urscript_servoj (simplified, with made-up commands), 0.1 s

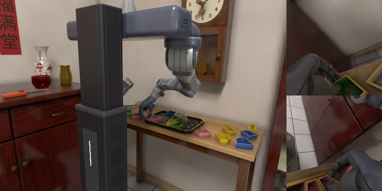R joints -22 62 -66 37 90 -76 -88, 402 187 35, 3 -2 -100, -72 70 -4, 9, tips 15 33 124, 23 56 124, 6 58 124, -10 41 59, -22 40 54. L joints 58 32 -50 76 -13 -100 92, 424 498 23, 1 0 -100, 30 -96 1, 0, tips 15 -39 124, 24 -54 125, 6 -54 125, -10 -41 65, -21 -39 59. Torso joints 596. Base. Camera -550 -532 452, 77 60 -22, 62 -79 1
right: servoj([-0.3766, 1.0741, -1.1499, 0.6410, 1.5661, -1.3309, -1.5369])
right: rq_move(231)
right: set_thumb([0.015, 0.033, 0.124])
right: set_index([0.023, 0.056, 0.124])
right: set_middle([0.006, 0.058, 0.124])
right: set_ring([-0.010, 0.041, 0.059])
right: set_little([-0.022, 0.040, 0.054])
left: servoj([1.0069, 0.5636, -0.8677, 1.3211, -0.2228, -1.7465, 1.6058])
left: rq_move(255)
left: set_thumb([0.015, -0.039, 0.124])
left: set_index([0.024, -0.054, 0.125])
left: set_middle([0.006, -0.054, 0.125])
left: set_ring([-0.010, -0.041, 0.065])
left: set_little([-0.021, -0.039, 0.059])
set_torso([0.596])
set_base([0.000, 0.000, 0.0000])

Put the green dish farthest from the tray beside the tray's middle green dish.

right: servoj([-0.3803, 1.0715, -1.1520, 0.6367, 1.5643, -1.3279, -1.5381])
right: rq_move(213)
right: set_thumb([0.015, 0.033, 0.125])
right: set_index([0.024, 0.066, 0.126])
right: set_middle([0.006, 0.064, 0.126])
right: set_ring([-0.010, 0.041, 0.064])
right: set_little([-0.021, 0.039, 0.058])
left: servoj([1.0075, 0.5652, -0.8666, 1.3212, -0.2219, -1.7469, 1.6041])
left: set_thumb([0.017, -0.053, 0.119])
left: set_index([0.022, -0.048, 0.123])
left: set_middle([0.005, -0.048, 0.122])
left: set_ring([-0.010, -0.041, 0.062])
left: set_little([-0.021, -0.040, 0.056])
set_base([0.000, 0.000, 0.0003])
